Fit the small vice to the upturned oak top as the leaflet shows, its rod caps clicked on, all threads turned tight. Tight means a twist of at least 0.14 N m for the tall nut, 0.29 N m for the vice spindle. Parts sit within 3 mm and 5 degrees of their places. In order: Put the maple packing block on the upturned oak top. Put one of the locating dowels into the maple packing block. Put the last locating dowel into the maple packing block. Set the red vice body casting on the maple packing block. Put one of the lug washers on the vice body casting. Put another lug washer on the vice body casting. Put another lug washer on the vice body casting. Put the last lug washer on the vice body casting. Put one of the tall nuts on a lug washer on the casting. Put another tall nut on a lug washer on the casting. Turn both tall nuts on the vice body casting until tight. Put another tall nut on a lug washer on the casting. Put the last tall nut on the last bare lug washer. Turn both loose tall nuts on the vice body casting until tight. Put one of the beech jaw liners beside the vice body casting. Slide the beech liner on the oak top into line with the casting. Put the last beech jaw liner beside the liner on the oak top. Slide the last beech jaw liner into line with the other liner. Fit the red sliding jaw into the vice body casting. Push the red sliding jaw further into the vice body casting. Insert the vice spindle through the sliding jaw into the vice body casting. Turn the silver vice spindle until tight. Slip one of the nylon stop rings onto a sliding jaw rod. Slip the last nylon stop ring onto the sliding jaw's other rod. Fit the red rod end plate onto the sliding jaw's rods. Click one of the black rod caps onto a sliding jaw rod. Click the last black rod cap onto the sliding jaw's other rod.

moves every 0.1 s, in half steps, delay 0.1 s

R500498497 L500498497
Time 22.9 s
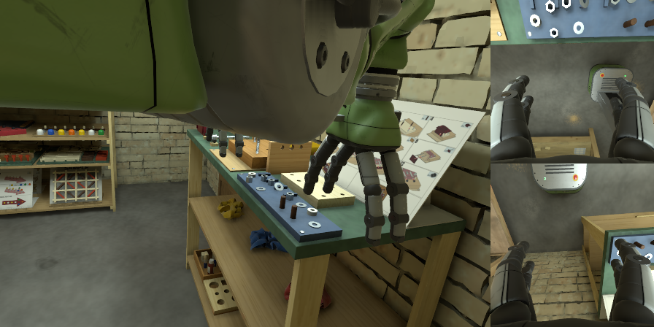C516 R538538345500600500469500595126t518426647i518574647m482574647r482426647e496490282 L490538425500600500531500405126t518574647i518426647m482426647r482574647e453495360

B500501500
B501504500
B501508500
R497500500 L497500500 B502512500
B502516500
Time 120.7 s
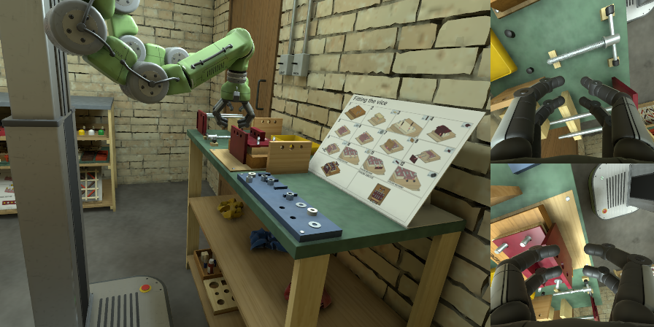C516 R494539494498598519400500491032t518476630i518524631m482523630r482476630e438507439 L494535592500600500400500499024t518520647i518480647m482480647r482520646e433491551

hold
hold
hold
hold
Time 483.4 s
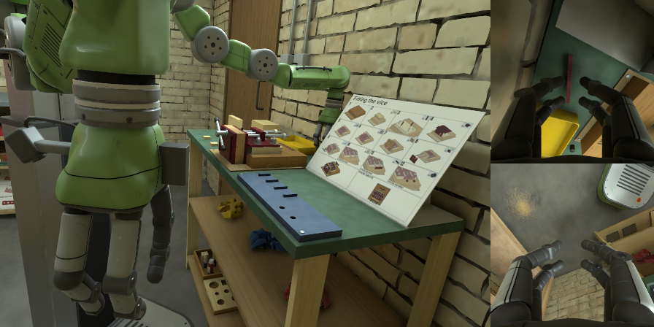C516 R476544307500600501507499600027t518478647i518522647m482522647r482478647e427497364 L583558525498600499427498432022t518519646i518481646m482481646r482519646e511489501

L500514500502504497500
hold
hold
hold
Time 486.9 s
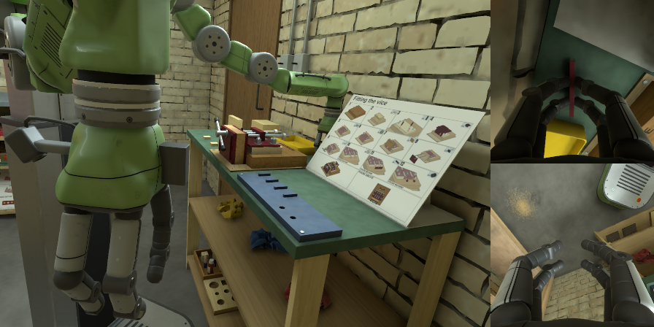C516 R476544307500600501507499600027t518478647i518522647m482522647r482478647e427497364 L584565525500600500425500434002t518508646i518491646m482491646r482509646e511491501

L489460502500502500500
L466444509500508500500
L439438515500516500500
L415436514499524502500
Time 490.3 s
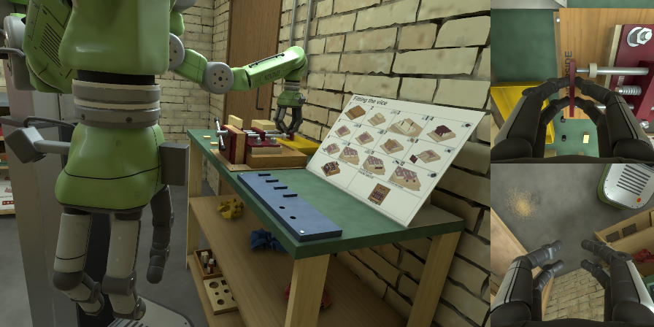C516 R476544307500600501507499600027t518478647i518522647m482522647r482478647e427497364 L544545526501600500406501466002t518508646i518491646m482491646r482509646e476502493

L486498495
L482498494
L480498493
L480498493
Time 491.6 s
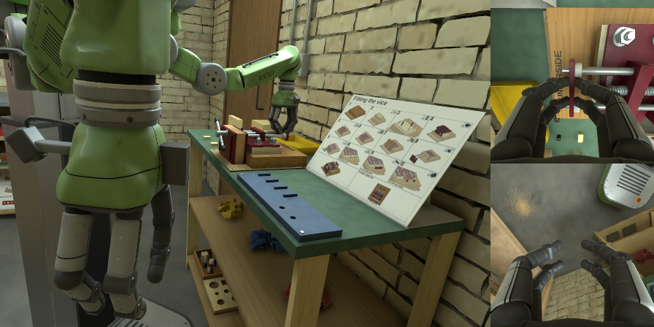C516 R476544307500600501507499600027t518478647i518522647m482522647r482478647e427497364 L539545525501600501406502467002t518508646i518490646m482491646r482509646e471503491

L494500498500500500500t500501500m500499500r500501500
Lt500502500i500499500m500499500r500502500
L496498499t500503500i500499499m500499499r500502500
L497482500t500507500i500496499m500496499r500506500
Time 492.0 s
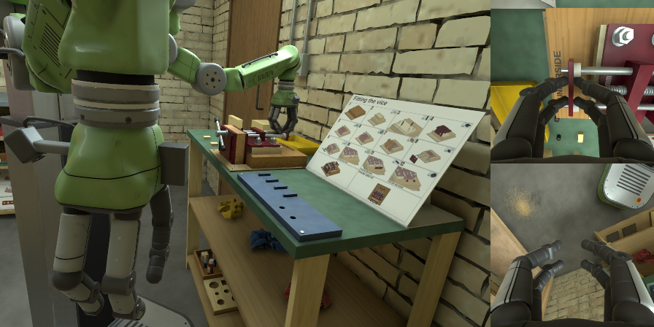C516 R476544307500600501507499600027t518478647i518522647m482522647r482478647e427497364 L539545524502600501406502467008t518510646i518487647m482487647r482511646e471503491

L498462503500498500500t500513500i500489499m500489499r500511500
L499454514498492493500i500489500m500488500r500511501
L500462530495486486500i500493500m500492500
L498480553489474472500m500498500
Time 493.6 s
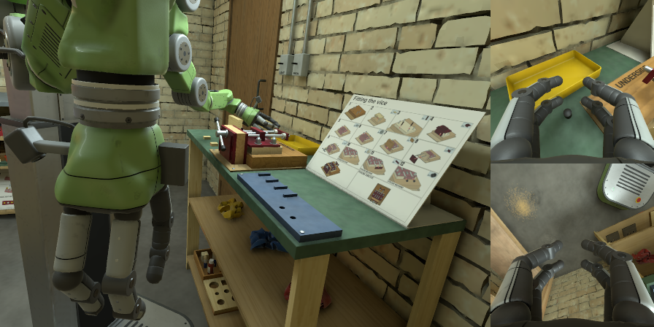C516 R476544307500600501507499600027t518478647i518522647m482522647r482478647e427497364 L537553567591539484480505402030t518523646i518477647m482477646r482523647e456515504

L497532510490494490500
L499518502
hold
hold
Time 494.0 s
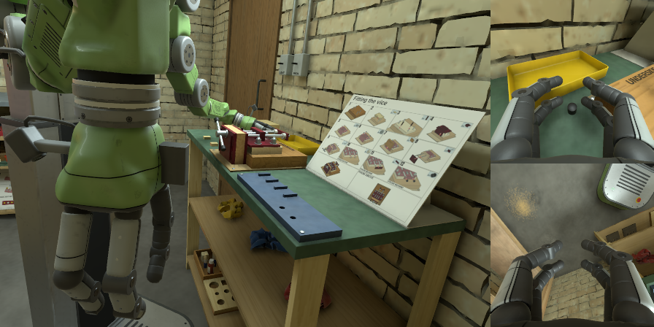C516 R476544307500600501507499600027t518478647i518522647m482522647r482478647e427497364 L537559569594531484484499401030t518523646i518477647m482477646r482523647e456516509

hold
hold
L500514497501500498500
L500528497
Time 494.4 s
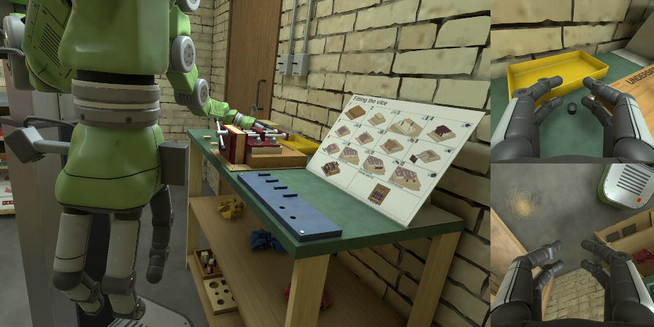C516 R476544307500600501507499600027t518478647i518522647m482522647r482478647e427497364 L537559569594531485484500401030t518523646i518477647m482477646r482523647e456516509

L500530497
L500522500
L498512499
hold
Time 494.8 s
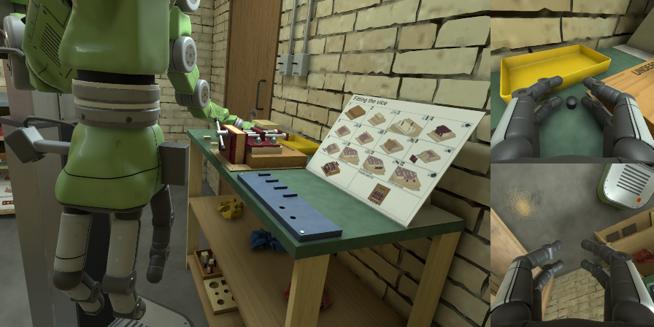C516 R476544307500600501507499600027t518478647i518522647m482522647r482478647e427497364 L537565569594531485484500401030t518523646i518477647m482477646r482523647e457516511

hold
hold
Lm500509500r500491500
Lm500514496r500486496
Lm500514495r500486495
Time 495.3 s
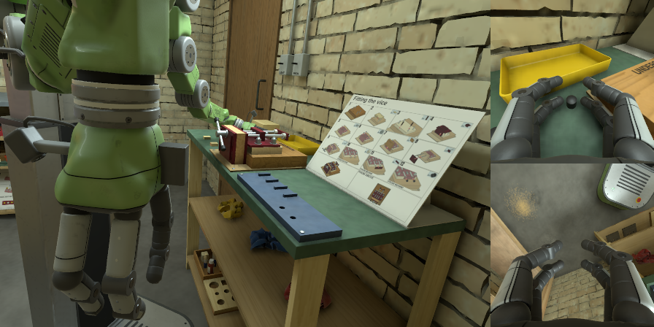C516 R476544307500600501507499600027t518478647i518522647m482522647r482478647e427497364 L537565569594531485484500401030t518523646i518477647m482481646r482520647e457516511

Lm500513495r500486495
Lm500513494r500487494
Lr500487494
Lm500513494
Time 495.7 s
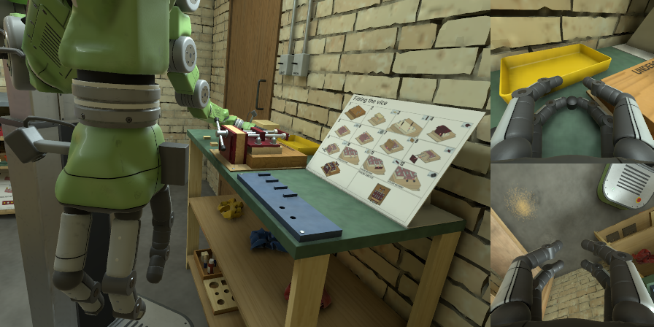C516 R476544307500600501507499600027t518478647i518522647m482522647r482478647e427497364 L537565569594531485484500401030t518523646i518477647m482486644r482514645e457516511

hold
hold
L497482500
L500466497498500506500
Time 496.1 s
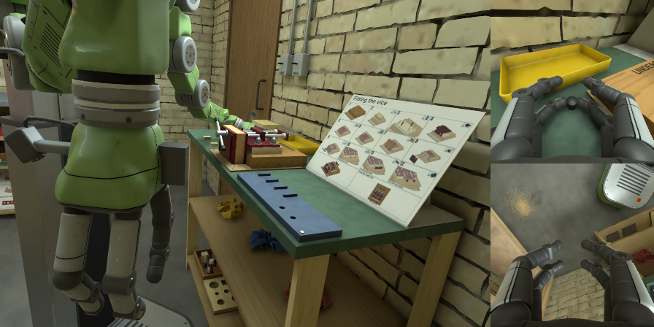C516 R476544307500600501507499600027t518478647i518522647m482522647r482478647e427497364 L537565569594531485484500401030t518523646i518477647m482486644r482514644e457516511

L506450489495500524500
L511444478492498541500e504488468
L518448469489494554500
L524458461488492563500
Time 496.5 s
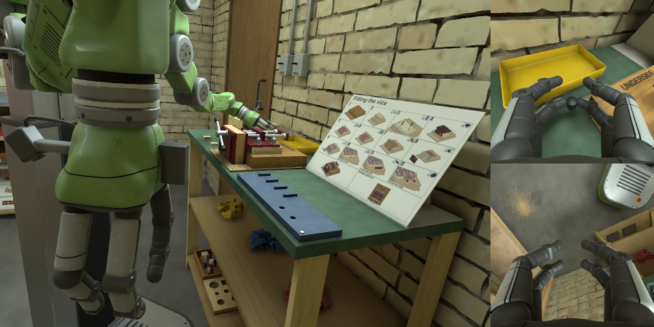C516 R476544307500600500507500600027t518478647i518522647m482522647r482478647e427497364 L538555566585549484486493401030t518523646i518477647m482486644r482514644e457515506

L528468459487490568500
L529474457489488569500
L531478455490486567500
L531480455493484567500
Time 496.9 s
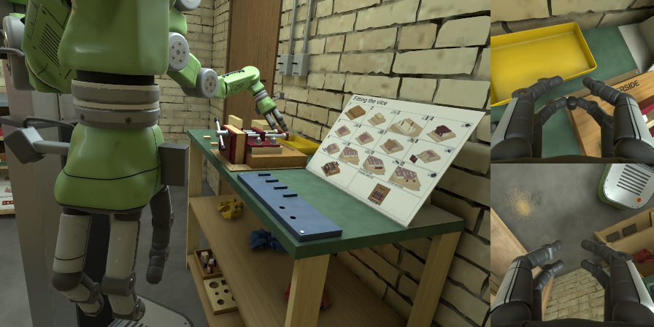C516 R476544307500600501507499600027t518478647i518522647m482522647r482478647e427497364 L544550556549586485503481402030t518523646i518477647m482486644r482514644e467504505

L529482454496482569500
L529482452499482569500
L526486452501482566500
L523490452502484561500
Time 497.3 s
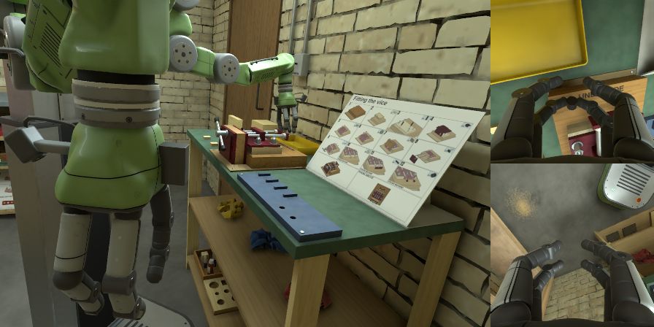C516 R476544307500600501507499600027t518478647i518522647m482522647r482478647e427497364 L549548547510599487522485404030t518523646i518477647m482486644r482514644e480494507

L514496458503486552500
L502500464505488544500e567460500
L490506473504492528500e536488495
L483508482502496514500e510506493
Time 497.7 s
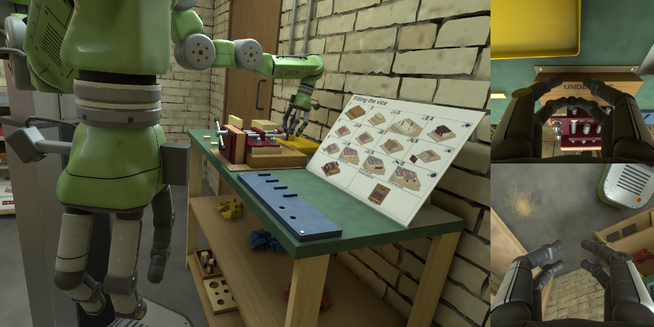C516 R476544307500600500507500600027t518478647i518522647m482522647r482478647e427497364 L551547539475596490534499406030t518523646i518477647m482486644r482514644e498482508

L486506489e498510496
Le498504499
hold
hold
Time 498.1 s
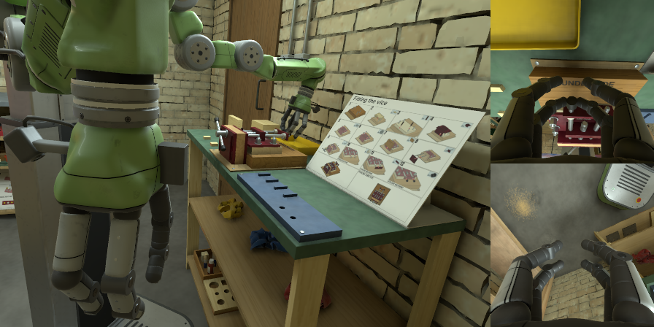C516 R475544307500600501507499600027t518478647i518522647m482522647r482478647e427497364 L549548537472595490535501406030t518523646i518477647m482486644r482514644e498483507

hold
hold
L491500498498502499500
L487502498500504497500
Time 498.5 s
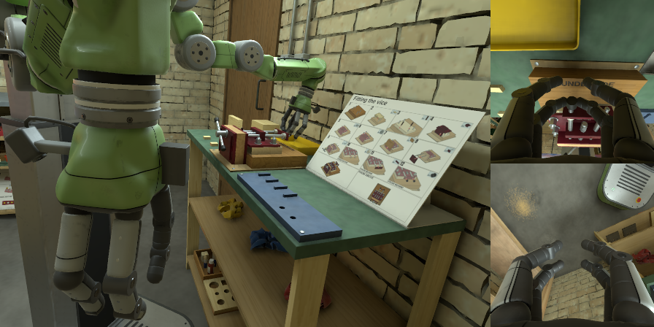C516 R476544307500600501507499600027t518478647i518522647m482522647r482478647e427497364 L549549537472595490535500406030t518523646i518477647m482486644r482514644e499483507

L490500497500504497500
L494498498500502500500
hold
hold
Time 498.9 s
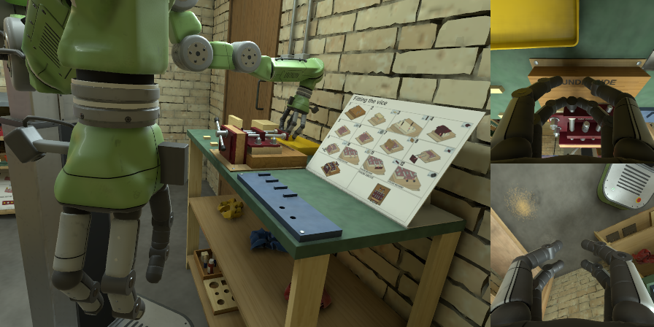C516 R476544307500600501507499600027t518478647i518522647m482522647r482478647e427497364 L547549537472595490533500406030t518523646i518477647m482486644r482514644e497484506

hold
hold
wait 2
L494498498
L491498496
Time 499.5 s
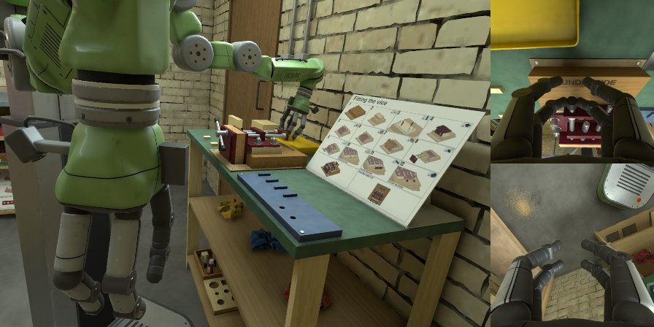C516 R476544307500600501507499600027t518478647i518522647m482522647r482478647e427497364 L547549537472595490533500406030t518523646i518477647m482486644r482514644e497484506

L485498494
L482498494
L482498494
L482498494
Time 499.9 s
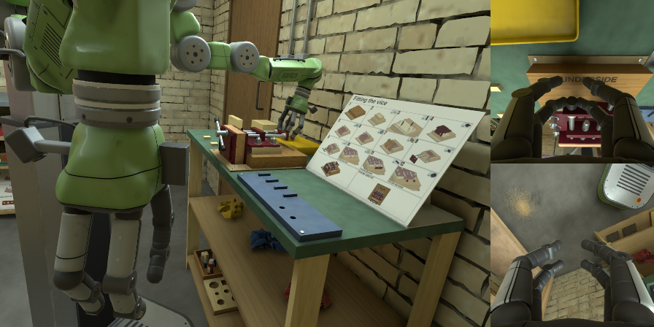C516 R476544307500600501507499600027t518478647i518522647m482522647r482478647e427497364 L545549536472596490533500406030t518523646i518477647m482486644r482514644e495485505

L482500494
hold
L488500496
hold
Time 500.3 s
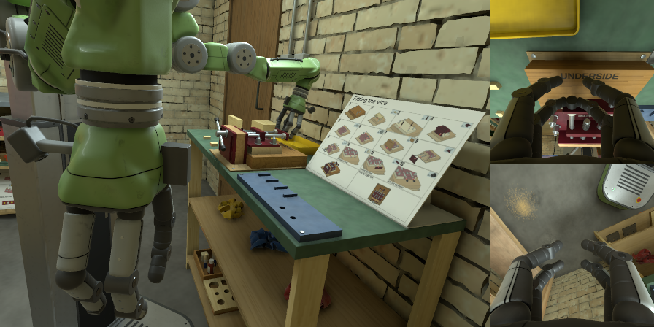C516 R476544307500600500507500600027t518478647i518522647m482522647r482478647e427497364 L543549535472596490533500406030t518523646i518477647m482486644r482514644e492485504

hold
L494498498
L500498500
L503498502
